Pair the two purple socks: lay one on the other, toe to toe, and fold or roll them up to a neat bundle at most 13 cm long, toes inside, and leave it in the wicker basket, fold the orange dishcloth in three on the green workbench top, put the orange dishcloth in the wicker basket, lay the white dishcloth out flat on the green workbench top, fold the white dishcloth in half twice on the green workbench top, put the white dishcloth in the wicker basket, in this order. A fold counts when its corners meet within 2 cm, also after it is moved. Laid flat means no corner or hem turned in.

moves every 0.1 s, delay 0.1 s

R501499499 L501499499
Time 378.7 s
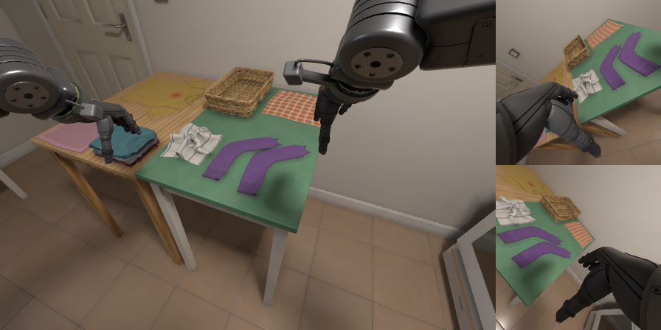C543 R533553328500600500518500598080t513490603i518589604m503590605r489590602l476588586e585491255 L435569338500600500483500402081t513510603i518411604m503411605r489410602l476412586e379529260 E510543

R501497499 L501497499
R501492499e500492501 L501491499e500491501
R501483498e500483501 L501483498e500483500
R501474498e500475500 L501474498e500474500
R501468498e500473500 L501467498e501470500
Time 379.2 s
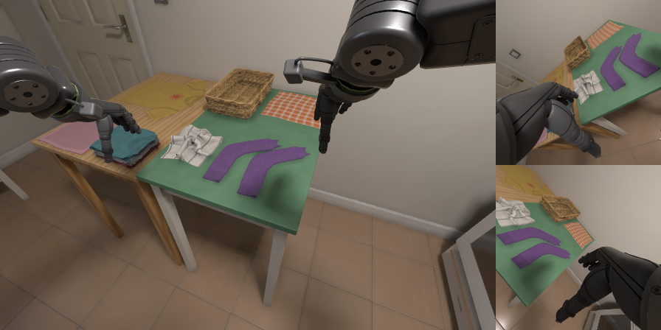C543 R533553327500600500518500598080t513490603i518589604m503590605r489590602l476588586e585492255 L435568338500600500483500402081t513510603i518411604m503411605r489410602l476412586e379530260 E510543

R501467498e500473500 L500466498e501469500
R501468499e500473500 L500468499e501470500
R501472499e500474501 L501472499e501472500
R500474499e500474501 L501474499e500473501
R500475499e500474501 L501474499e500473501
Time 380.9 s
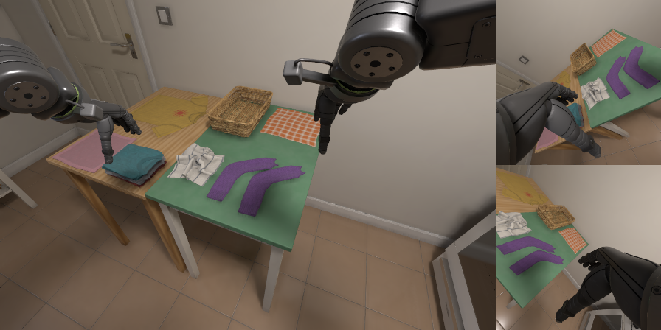C543 R533553327500600500518500598080t513490603i518589604m503590605r489590602l476588586e585491255 L435569338500600500483500402081t513510603i518411604m503411605r489410602l476412586e379529260 E510543

L485508500498502499500e495511495
L477514500496504498500e493519493
L472522500495507497500e492526492
L473531500494511496500e493536496
L479540501493516495500e494542499
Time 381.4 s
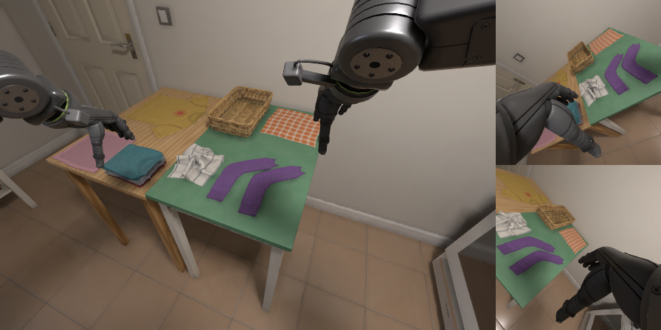C543 R533553327500600500518500598080t513490603i518589604m503590605r489590602l476588586e585491255 L428573338502600496478496402081t513510603i518411604m503411605r489410602l476412586e377536257 E510543

L489548503494521494500e497549506
L504553504495527492500e503553515
L520555507497533492500e509553523
L537553510500538492500e516549533
L551548512503542494500e523540543
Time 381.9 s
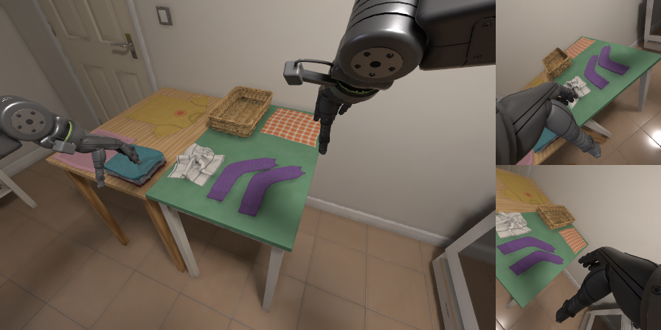C543 R533553328500600500518500598080t513490603i518589604m503590605r489590602l476588586e585491255 L425593340510598485448492415081t513510603i518411604m503411605r489410602l476412586e377556260 E510543

L560542513506544496500e528530548
L563533513509544497500e532519551
L561525512510542499500e533510548
L555517511511539501500e533501545
L546511509511534502500e530497538
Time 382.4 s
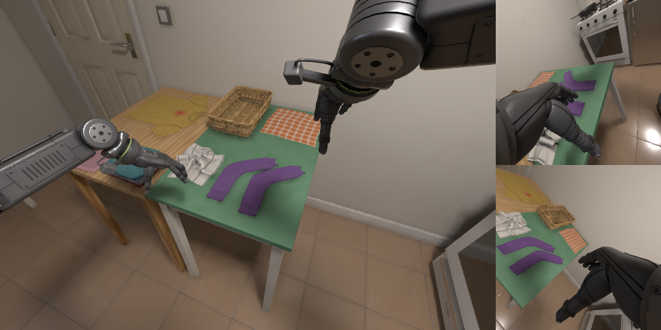C543 R533553327500600500518500598080t513490603i518589604m503590605r489590602l476588586e585490255 L448611346507599487408502461081t513510603i518411604m503411605r489410602l476412586e388569279 E510543

L536506508510528502500e526492532
L526503506508521502500e520492523
L517501504506514502500e514492516
hold
hold
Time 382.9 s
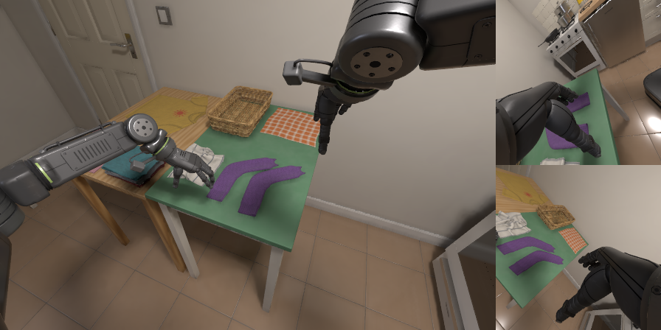C543 R533553327500600500518500598080t513490603i518589604m503590605r489590602l476588586e584490255 L463614350501600498400501500081t513510603i518411604m503411605r489410602l476412586e398566292 E510543

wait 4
L501499498
hold
L501498498
hold
hold
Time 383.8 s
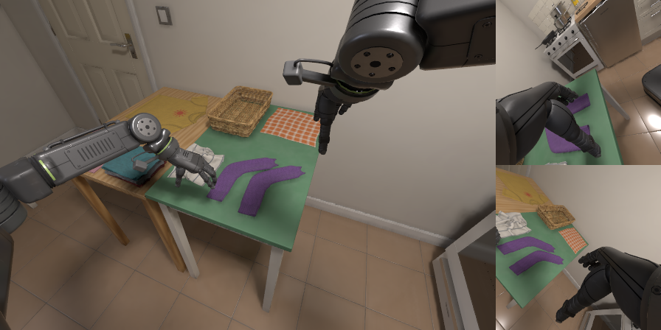C543 R533553327500600500518500598080t513490603i518589604m503590605r489590602l476588586e585490255 L463614350501600500400501503081t513510603i518411604m503411605r489410602l476412586e398565293 E510543

hold
hold
B501497503
B504492508
B507485515
B511478521
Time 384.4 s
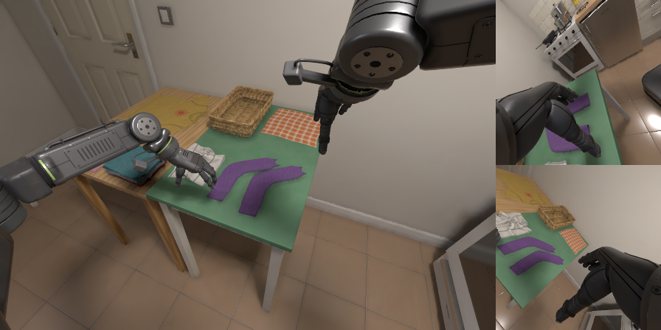C543 R533553327500600500518500598080t513490603i518589604m503590605r489590602l476588586e585491255 L464614350501600500400501503081t513510603i518411604m503411605r489410602l476412586e399565293 E510543

B515471528
B518465534
B521459540
B524454545
B527450550
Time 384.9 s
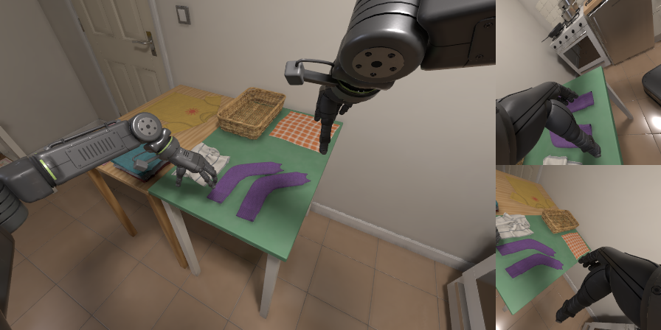C543 R533553327500600500518500598080t513490603i518589604m503590605r489590602l476588586e585491255 L464614350501600500400501503081t513510603i518411604m503411605r489410602l476412586e399565293 E510543

B529446554
L501500499 B531442558
B532439561
B534437563
B535436564
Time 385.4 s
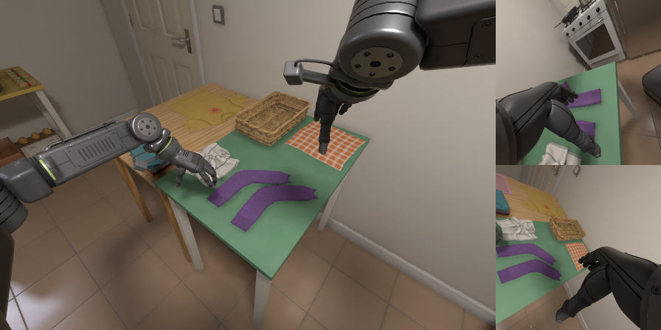C543 R533553328500600500518500598080t513490603i518589604m503590605r489590602l476588586e585491255 L464614350501600500400501503081t513510603i518411604m503411605r489410602l476412586e399566293 E510543

B536435565
B535435565
B535436565
B534437563
B533439561
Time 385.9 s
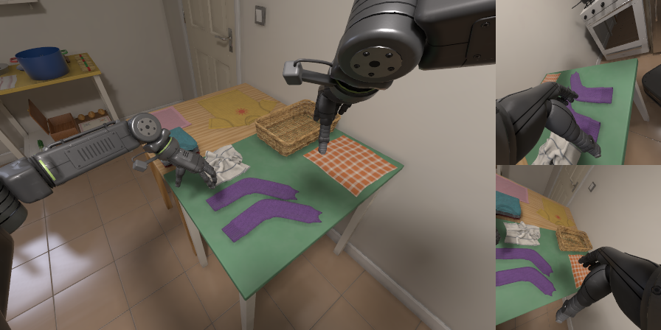C543 R533553327500600500518500598080t513490603i518589604m503590605r489590602l476588586e584491255 L463614350501600500400501503081t513510603i518411604m503411605r489410602l476412586e398566293 E510543

B531442558
B529446554
B526450550
B524455545
B521460540
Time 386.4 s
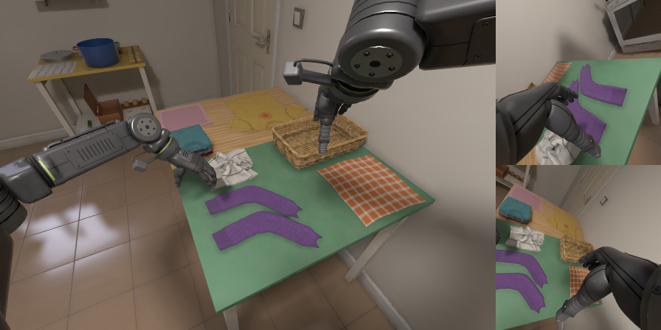C543 R533553327500600500518500598080t513490603i518589604m503590605r489590602l476588586e584490255 L463614350501600500400501503081t513510603i518411604m503411605r489410602l476412586e398565292 E510543

B518465534
B514471528
B511478522
B507485515
B504492508
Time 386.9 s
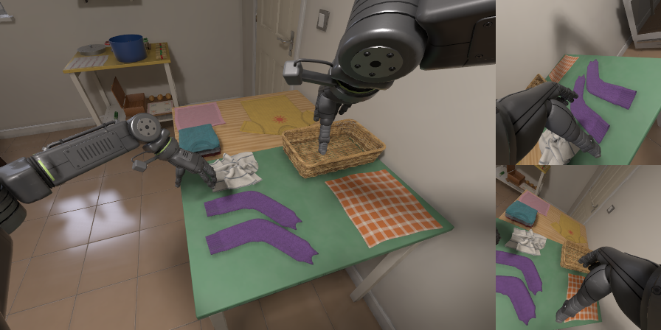C543 R533553327500600500518500598080t513490603i518589604m503590605r489590602l476588586e584490254 L463614350501600500400501503081t513510603i518411604m503411605r489410602l476412586e397565292 E510543

B503495505
B507489511
B514478523
B522466536
B528457545
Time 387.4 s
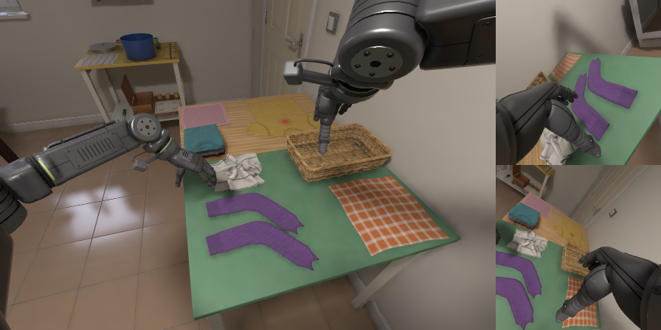C543 R533553328501600500518500598080t513490603i518589604m503590605r489590602l476588586e587491256 L464614350502600500400502503081t513510603i518411604m503411605r489410602l476412586e401566294 E510543

B533451552
B535448555
B536448555
B533451552
B529457546
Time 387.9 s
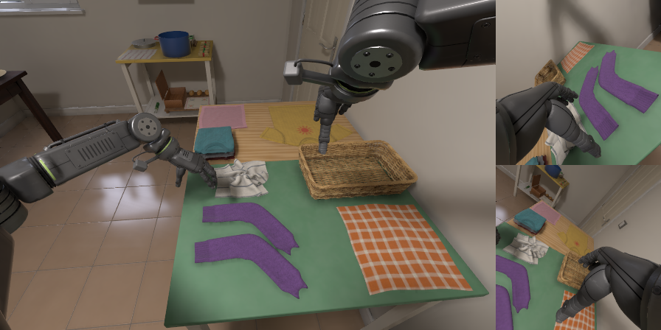C543 R533553328500600500518500598080t513490603i518589604m503590605r489590602l476588586e584491255 L463614350501600500400501503081t513510603i518411604m503411605r489410602l476412586e398566293 E510543

B523466537
B516476526
B507488513
hold
hold
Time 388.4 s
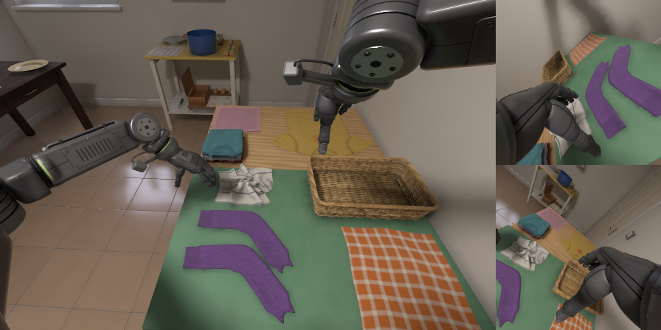C543 R532553327500600500518500598080t513490603i518589604m503590605r489590602l476588586e583490254 L463614349501600500400501503081t513510603i518411604m503411605r489410602l476412586e396565291 E510543

hold
hold
hold
hold
hold
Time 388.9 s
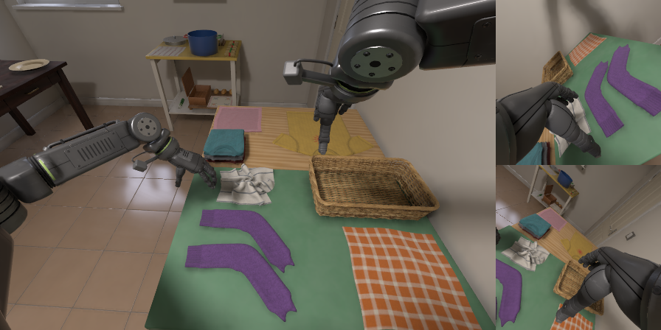C543 R533553327500600500518500598080t513490603i518589604m503590605r489590602l476588586e585491255 L464614350501600500400501503081t513510603i518411604m503411605r489410602l476412586e398565293 E510543

hold
hold
hold
hold
hold
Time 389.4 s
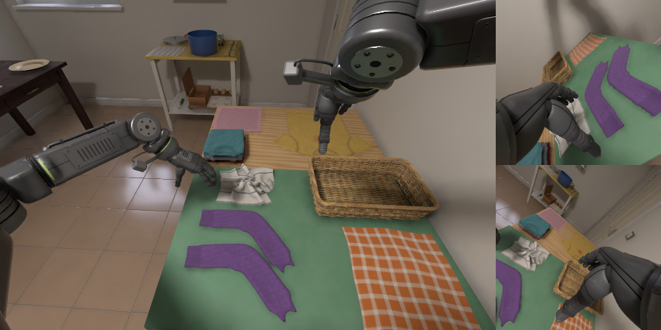C543 R533553327500600500518500598080t513490603i518589604m503590605r489590602l476588586e585490255 L463614350501600500400501503081t513510603i518411604m503411605r489410602l476412586e398565293 E510543

E496503
E477515
E451533
E431546
E432546
